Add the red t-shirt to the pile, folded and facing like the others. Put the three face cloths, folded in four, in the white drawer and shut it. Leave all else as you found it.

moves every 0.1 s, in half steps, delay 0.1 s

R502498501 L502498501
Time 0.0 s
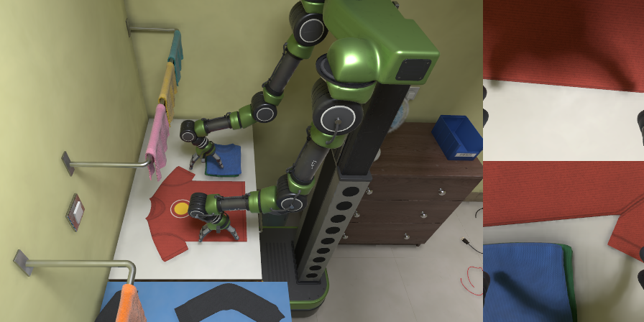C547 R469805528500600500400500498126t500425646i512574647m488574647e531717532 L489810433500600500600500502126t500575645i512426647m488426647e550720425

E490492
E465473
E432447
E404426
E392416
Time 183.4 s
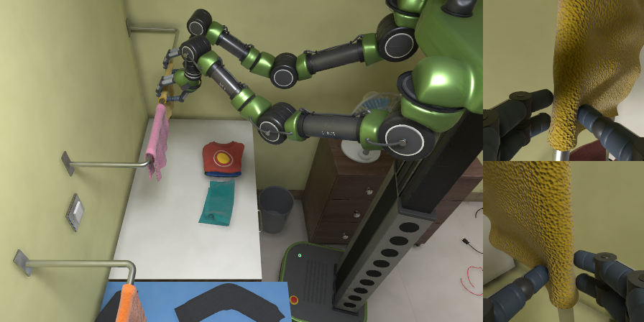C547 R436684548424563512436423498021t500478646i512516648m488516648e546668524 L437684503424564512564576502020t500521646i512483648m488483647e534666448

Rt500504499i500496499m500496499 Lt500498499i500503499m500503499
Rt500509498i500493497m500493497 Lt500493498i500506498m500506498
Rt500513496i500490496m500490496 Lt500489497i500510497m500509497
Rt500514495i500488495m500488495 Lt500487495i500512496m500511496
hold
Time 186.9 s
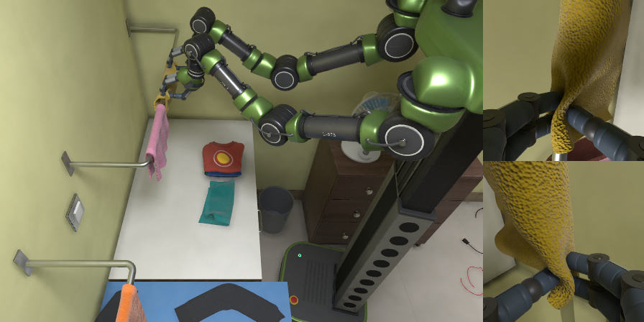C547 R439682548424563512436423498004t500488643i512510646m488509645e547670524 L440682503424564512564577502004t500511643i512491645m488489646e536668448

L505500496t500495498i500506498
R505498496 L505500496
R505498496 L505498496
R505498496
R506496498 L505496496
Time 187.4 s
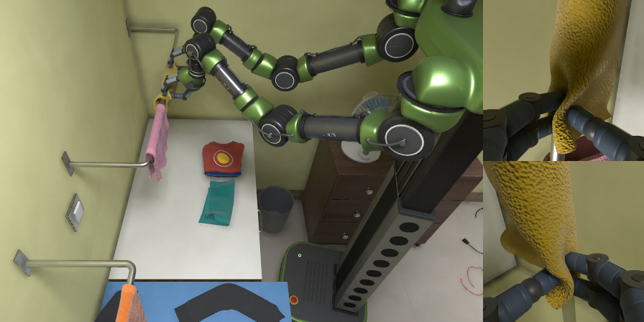C547 R440682548424564512436423498003t500488643i512509646m488508645e548670524 L441682503424564512565576501003t500511643i512491645m488491645e536668448

R506496498 Lm500506498
R506496498 L505496496
R505496496 L506496498
R505494496m500495499 L506496498t500494498
R505494496 L508496497
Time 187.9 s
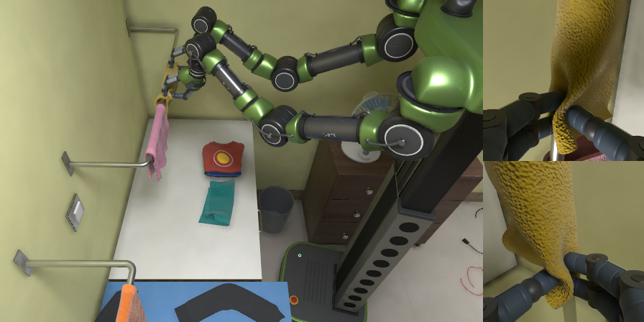C547 R440682547424564512436423498003t500488643i512508645m488508645e548671524 L441682503424564512565576502003t500511643i512491645m488491645e536669448

R508494497t500505499
Ri500494498 L507494496i500506498m500506498
Rm500495498
R505494496t500506498i500494498 L505494496
R505494496m500494498 L505496496
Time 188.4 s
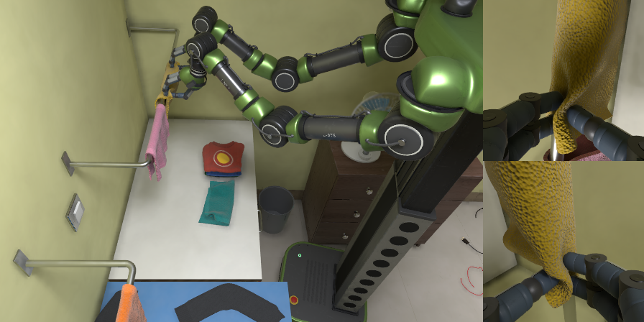C547 R441681547424564512436423498003t500488643i512508646m488508645e548671524 L442681502424564512565576502003t500511644i512491645m488492645e536669448

R507494496 L505496496
L507496496
R508496497i500493498 L507496496
R508494497 L508494497
R508494497 L508494497
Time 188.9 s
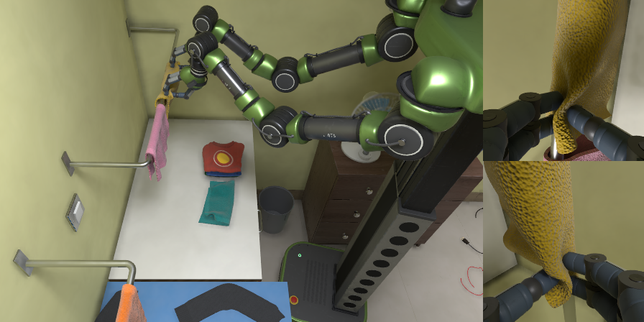C547 R442681547424564512436423498002t500488644i512507646m488507646e548672524 L443681502424564512565576502003t500511644i512491646m488492646e537669448

R508494497t500507497 L508494497
R508494497 L507494496
R507494496m500494498 L507496496
hold
hold
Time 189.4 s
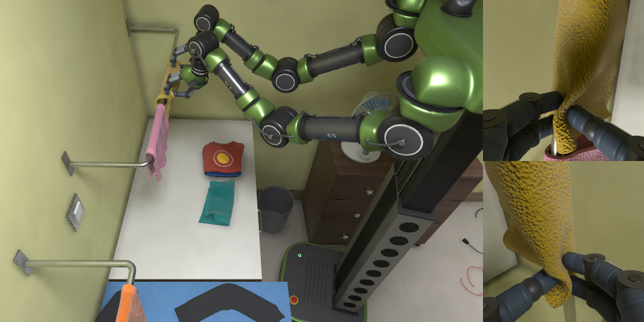C547 R442680547424564512436423498002t500488644i512507646m488507646e549672524 L444680502424564512564576502003t500511644i512491645m488492646e537670448

R503498497 L503498497
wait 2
R510496499501500504500t500510496i500491496m500492496 L512496498501500504500t500491496i500508497m500508497
R520494497501500508500t500516492i500486493m500487493 L520494497501500508500t500484492i500514494m500513494
R537492498501500515500t500519491i500484492m500485493 L537492498501500516500t500482491i500515493m500515493
R550490498499500522500 L550490498499500522500i500515493
R564492497498500526500t500518491 L564492497499500528500
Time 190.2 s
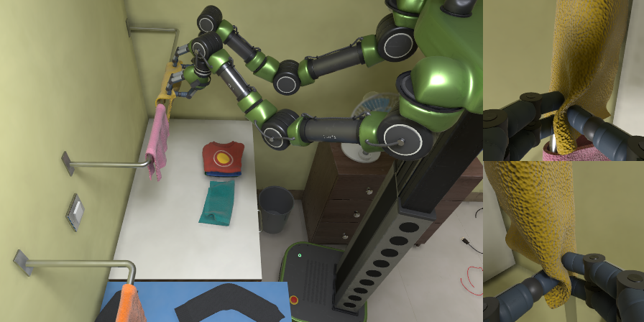C547 R445679547421560512440420498001t500489643i512507646m488507645e553678523 L447679502421560512560580502001t500510643i512492645m488493645e541676448

R573496498500500530500m500485493 L573494496500500530500
R583502497500500530500 L583502495500500530500
R587508496499500528500 L587508494499500528500m500515493
R589518493500500523500 L589520493500500525500
R586526492499500522500 L584526493499498522500
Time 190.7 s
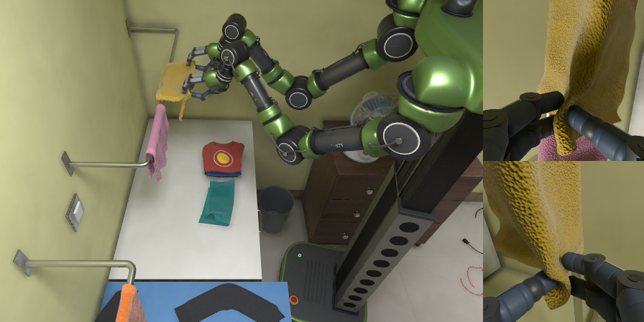C547 R459679547411545512455411499001t500489643i512507646m488507645e566692523 L460679502411545512545589501001t500510643i512492645m488493645e553688446

R572532488501500515500 L570532489499498517500i500516493
R556534485 L556534485
R542536480 L542536480501500502500
R533538472501498497500 L533538472501500496500
R527540461500498494500 L527540461502500493500
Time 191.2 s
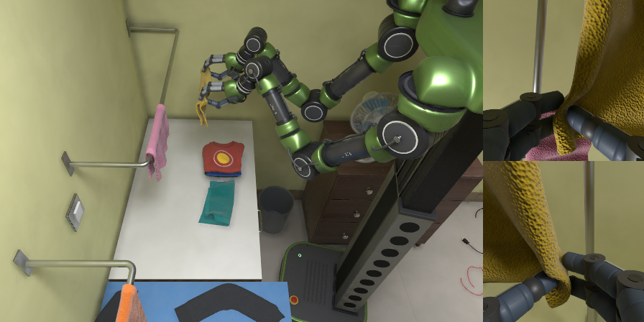C547 R473686545408536512464407499000t500489643i512507646m488507645e583705519 L474686500407536512536593501001t500510643i512492646m488493645e567700439

R524542454499500492500 L526542453501500491500
R524544445499500492500 L524546445501500491500
R524546439501500491500 L524546439499500492500
R522548433501500491500 L522550433499500492500
R520550428501500491500 L520550430499500492500
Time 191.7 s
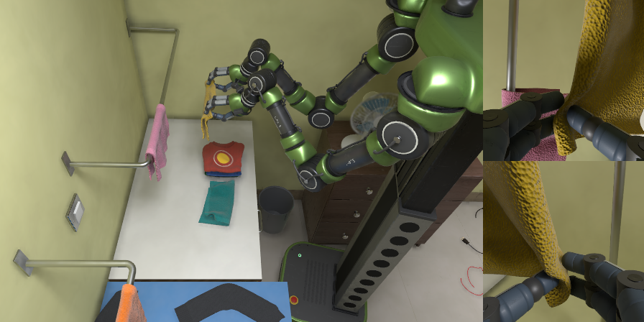C547 R477694537409541512459409499001t500489643i512507646m488507645e588708515 L478694491409540512541591502001t500510643i512492646m488493645e571705433

R519552424499500492500 L519552424501500491500
R518554422499500492500 L518554422501500491500
R517554420499500492500 L517556418501500491500
R518556418501500491500 L517556418499498492500
R517556418501498491500 L517556418499498492500
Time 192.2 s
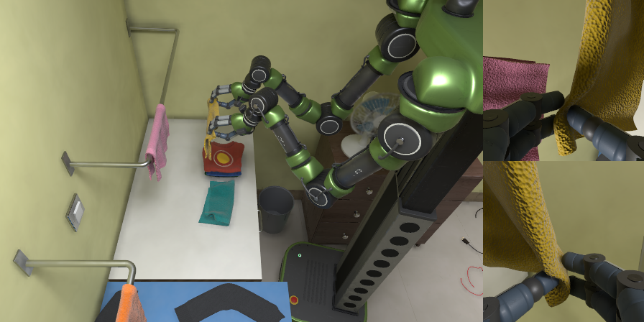C547 R481705522412546512454411499001t500489643i512507646m488507645e594711509 L482705477412546512546589502001t500510643i512492646m488493645e577711421

R517558418501498491500 L517556418499500492500
R515556419499500492500 L515556419501500489500
R517556420499500490500 L515556421501500491500
R517556425499500490500 L517556425501500491500
R518556428499500492500 L517558427499500492500
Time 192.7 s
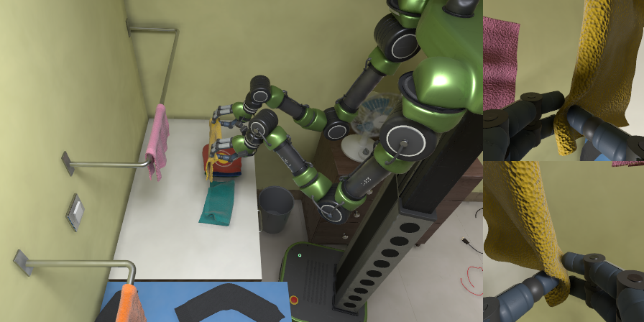C547 R484718504415552512447415498000t500489643i512507646m488506645e599713504 L485718459415552512552585502001t500510643i512492646m488493645e587715409

R517556433501500491500 L517556431499498492500
R520554434501500491500 L518554435499498492500
R520554436499498492500 L519554437499500492500t500482491
R520554436499498492500 L520554436499500490500
R520554436499498490500 L520554436501500489500
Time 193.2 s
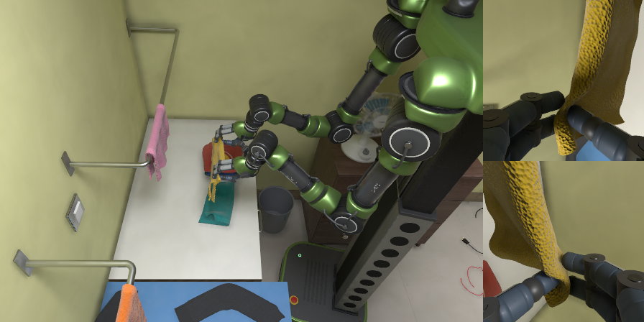C547 R487729491418556512443418498000t500489643i512507646m488506645e601713501 L488729446418556512557582502001t500510643i512492646m488493645e594716403

R520552434499500490500 L520554436501500491500
R520552434499500490500 L520554434501500491500
R520554434501500491500 L522554433499500492500
R520554436501500491500 L520552436499500492500
R520554436501500491500 L520554436499498492500
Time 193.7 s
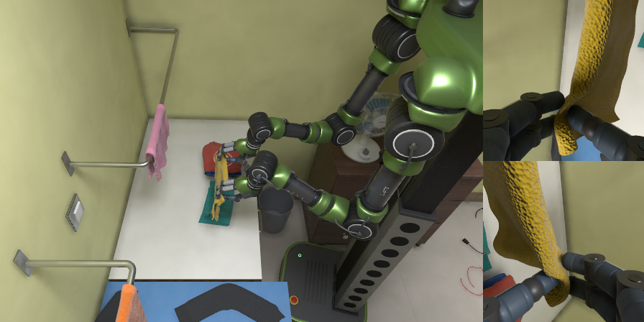C547 R490740478422562512438422498000t500489643i512507646m488506645e602713498 L491740433422561512562578502001t500510643i512492646m488493645e602717399

R519554439499500492500 L519556439499498490500
R519556439499500492500 L519556439499498490500
R518558441499500490500 L518556441501500491500
R517558444499498490500 L517558444501500491500
R515558446499498490500 L515560446501500491500
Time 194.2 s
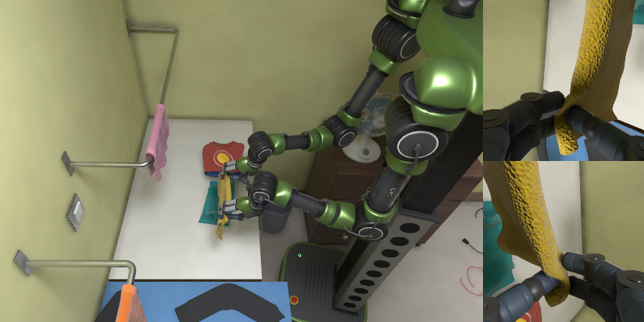C547 R494752465426566513433426498000t500489643i512507646m488506645e601712494 L495752420426566512567574502001t500510643i512492646m488493645e608717398

R514560449499500492500 L514560449499500492500
R513562451499500492500 L514562453499500490500
R510564456501500491500 L512564456499500490500
R510566461501500489500 L509566459499500490500
R509568463501500489500 L509568463499500490500
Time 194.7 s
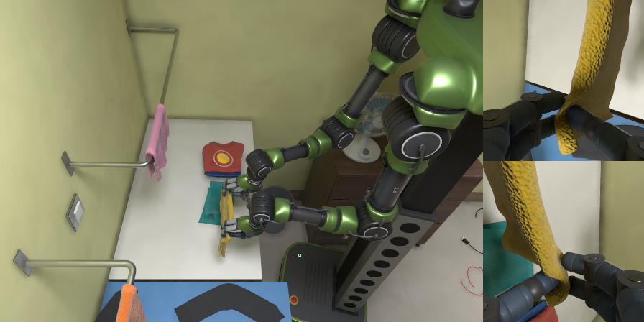C547 R496764455430571513429430498000t500489643i512507645m488506645e598711490 L497765410431571513572570502001t500510643i512492646m488493645e610716399

R507570466499500490500 L505572466501500489500
R507572470499498490500 L507572470501500491500
R506570475499498490500 L506570473501498491500
R506564479499500492500 L506564479499498492500
R506552485499500492500 L505552484499500492500
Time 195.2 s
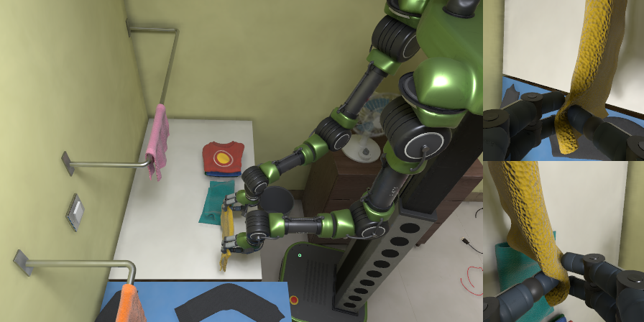C547 R497779448436576512424435497000t500489643i512506645m488506645e592707485 L498779403436575513576565502001t500511643i512493646m488493645e607717399

R505538490 L503538490
R504522494 L502522495
R504510499499500498500
hold
hold
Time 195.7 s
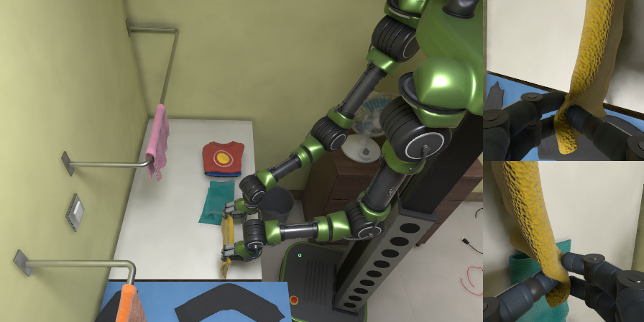C547 R498787445439578512421438498000t500489643i512506645m488506645e588704482 L499787400438578513579562502001t500511643i512493646m488493645e604717399

hold
hold
hold
R501498504 L503498503
L502498506
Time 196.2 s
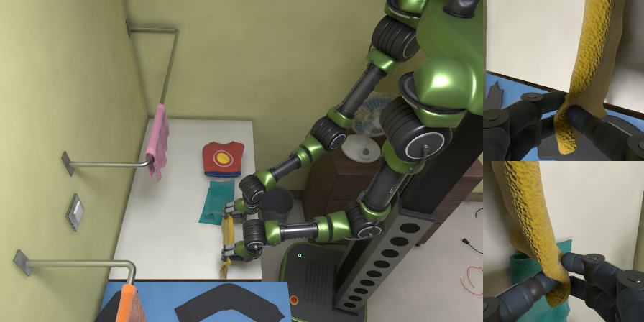C547 R498787445439578512421439498000t500489643i512506645m488506645e587704482 L499787400438578513579562502001t500511643i512493646m488493645e604717399

hold
hold
hold
hold
hold
hold
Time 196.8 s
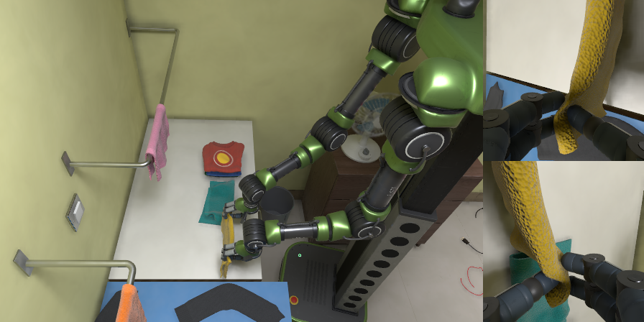C547 R498787446439578512421439498000t500489643i512506645m488506645e587704482 L499787401438578513579562502001t500511643i512493646m488493645e604717399

hold
R503504503 L503502501
R504508505 L503506503
R504516507 L506514504499500498500
R504520507 L506518506
R507524508499500498500 L511524507
R511526507 L513524506499500498500
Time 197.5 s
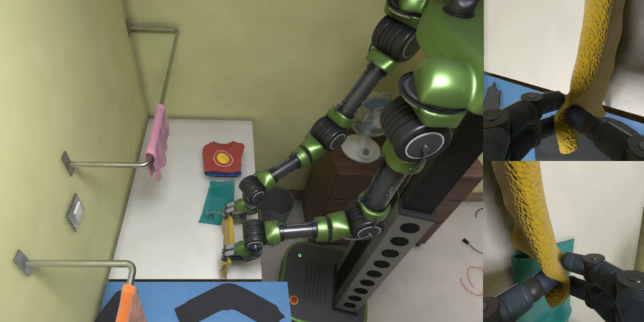C547 R498790446439578512421438498000t500489643i512506645m488506645e587704482 L499789401439578513579561502001t500511643i512493646m488493645e604717399

R515522507 L515522507499500498500
R519520506499500498500 L520520508499500496500
R524516509 L524516509
R528512507501500497500 L528512507
R532510508501500497500 L532508506501500497500
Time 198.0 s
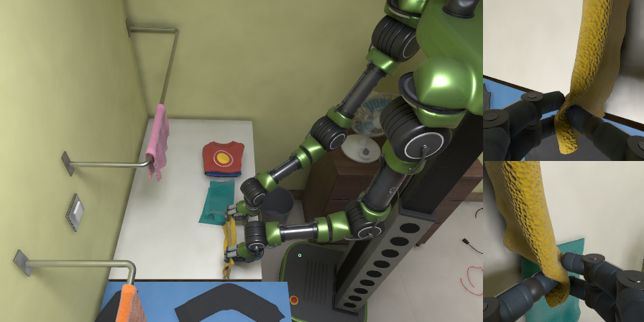C547 R501795448440579512420440498000t500489643i512506645m488506645e588705482 L502795403441579512580560502001t500511643i512493646m488493645e605717399

R536508507 L534508505
R536510507499500498500 L534508505
R534510505499500498500 L534512507499500498500
R532514506 L532512506
R530514507499500498500 L532514506499500498500
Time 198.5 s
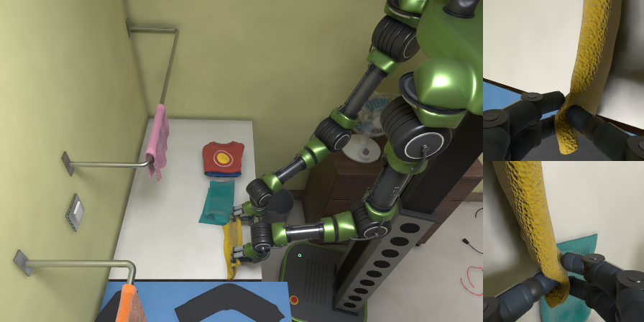C547 R508797449441580513419441498000t500489643i512506645m488506645e593708485 L509797404441580513581559502000t500511643i512493646m488493645e610716399

R530516507 L532516506
R529516505499500498500 L529516505499500498500
R528516503 L529518505
R529518505499500498500 L529518505499500498500
R529520505 L529520505
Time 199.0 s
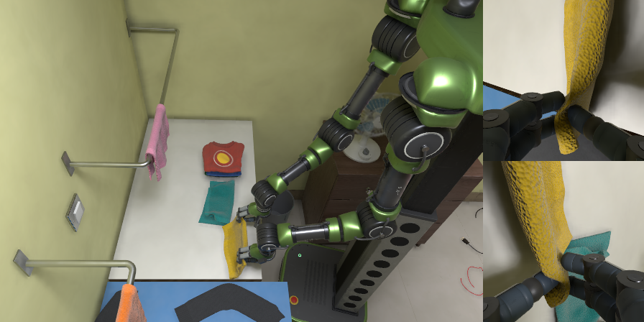C547 R513800450442581512419442498000t500489643i512506645m488506645e597709486 L514800404442581512582558502000t500511643i512493646m488493645e614716399

R527520504499500498500 L527520504501500497500
R527522504 L525520504
R525522504501500497500 L524522502
R525524504 L524522502499500498500
R524524502 L526524502
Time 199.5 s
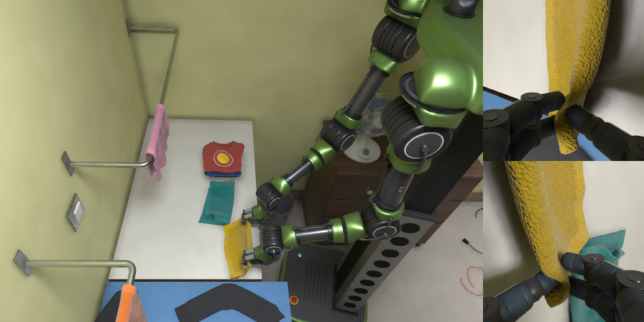C547 R518805450443581513418443498000t500489643i512506645m488506645e599710487 L519805405443582513582557502000t500511643i512493646m488493645e616716399

R524524502499500498500 L524524502499500498500
R524524502 L524524502
R522524503499500498500 L522524503
R522526501 L522526501499500498500
R520526502499500498500 L520526502
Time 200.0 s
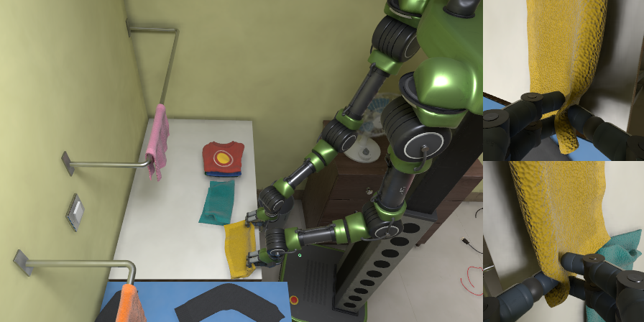C547 R522810451444582513417444498000t500489643i512506645m488506645e599710487 L523810405444582512583556502000t500511643i512493646m488493645e617716399

R520526502 L517526501
R518524502499500498500 L517524501501500497500
R515522501499500498500 L515522501
R513518500 L513516502
R509514501 L509512501
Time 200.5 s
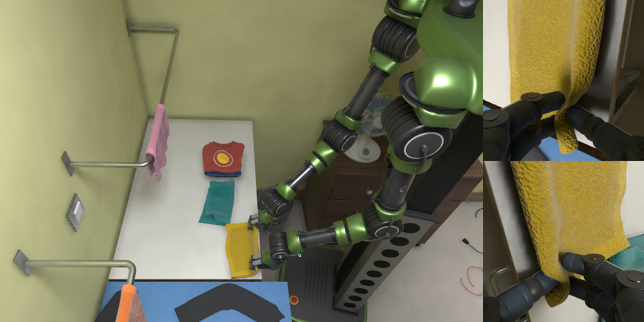C547 R526815451445583513417445498000t500489643i512506645m488506645e598710485 L527815405445583513584555502000t500511643i512493646m488493645e617716399

L507508502
hold
L503500501
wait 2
Rt500516492i500488494m500489494 Lt500484492i500513494m500512494
Rt500505497i500499498m500500498 Lt500495497i500502498m500501498
Rt500492501i500512501m500512501 Lt500509501i500489500m500488501
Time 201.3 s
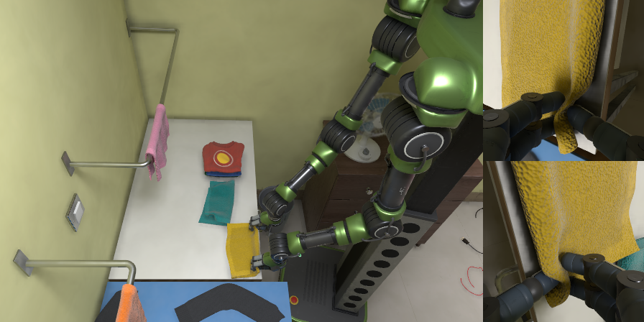C547 R526817451445583512416445498000t500489643i512506645m488506645e598709485 L528817405446583513584555502001t500511643i512493645m488493645e617716399

Rt500487502i500516501m500516501 Lt500513502i500485501m500484502
Rt500486503i500516502m500515502 Lt500514503i500484502m500484502
Rt500493502i500508501m500508501 Lt500508501i500492501m500492501
Rt500497501 Lt500503500
hold
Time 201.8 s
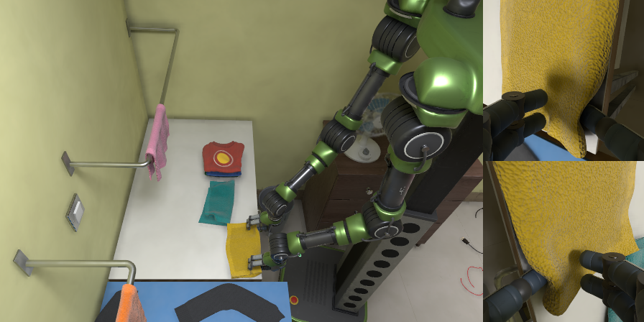C547 R526817451445583512416445498028t500478645i512523647m488523646e598709485 L527817405446583513584555502029t500523645i512477647m488477647e617716399

Rt500497500 Lt500502501
Rt500496501
R506498500 L504498501t500503501
R510494499 L509496501
R516490499t500496501 L515490501498500501500t500503501
R522482501t500496501 L522482501t500503501
R528472501t500498500 L526472502t500501500
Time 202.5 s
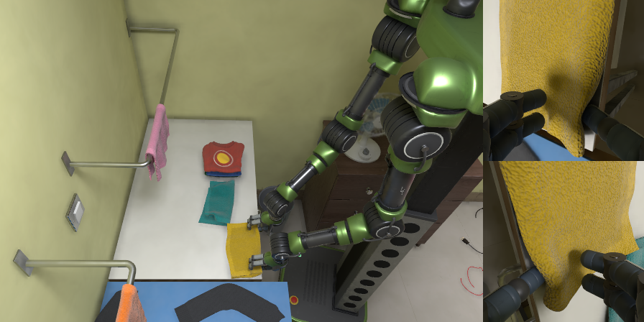C547 R528816450446583513416445498032t500474646i512523647m488523646e601711486 L529816405446583512584555502032t500525646i512477647m488477647e619715399

R532462502t500501499 L533464504t500499500
R533458504501500502500t500502499 L533456504501500502500
R529454505 L529454505
R521452506499500504500t500501500 L521452506499500504500
R512452504500500506500 L512452504500500506500
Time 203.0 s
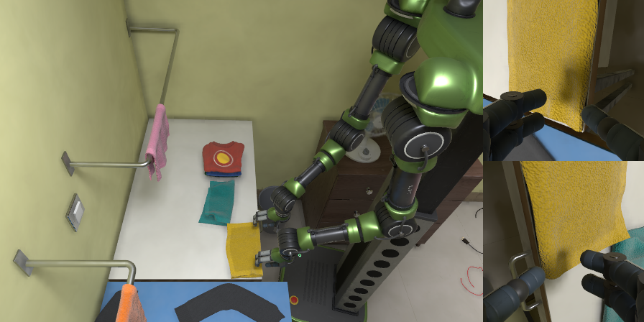C547 R533808451445583513417445498031t500475645i512523647m488523646e608714491 L534808406445583512583555502031t500525646i512477647m488477647e626714399

R506452504501500508500 L508452506499500509500
R502454506501500508500 L503452508499500511500
R501452508499500511500 L503452508499500511500
R501452510499500511500 L501452508499500511500
R501452510499500511500 L501452510501500510500
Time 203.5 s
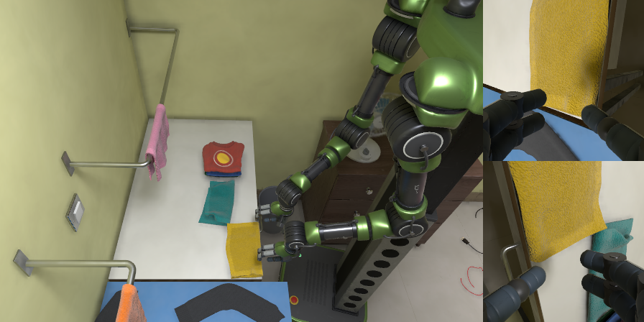C547 R534799452440579512420440498030t500476645i512523647m488523646e615715496 L535799407440579512580560502031t500525646i512477647m488477647e634711398

R501452510499500511500 L499452511501500510500
R499452511499500511500 L498452513501500510500
R498452513499500511500 L496452514499500511500
R496452514501502510500 L496452514499500511500
R495452516501502510500 L497450516499500511500
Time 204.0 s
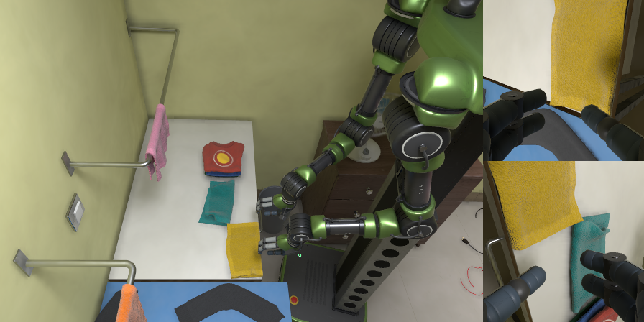C547 R534789454435575512424435498030t500476645i512523647m488523646e620716501 L535789409435575512576565502031t500525646i512477647m488477647e639709397

R493450515499500511500 L495450516499500511500
R493450517499500511500 L493450517499500511500
R491450518499500511500 L489450518499500511500
R487450519499500511500 L487450519499500511500
R486450522501500510500 L486450520499500511500
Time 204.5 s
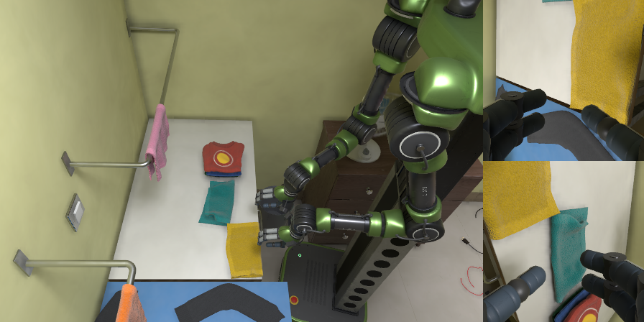C547 R532779457430570512429430498030t500476645i512523647m488523646e624717504 L533779413430570512571571502031t500525646i512477647m488477647e642707393

R484448522501500510500 L484450520501500508500
R484450520501500510500 L484450520501500508500
R483454518499500509500 L484454520501500508500
R485462518501500508500 L485462518501500508500
R488470515500500506500 L486468515500500506500
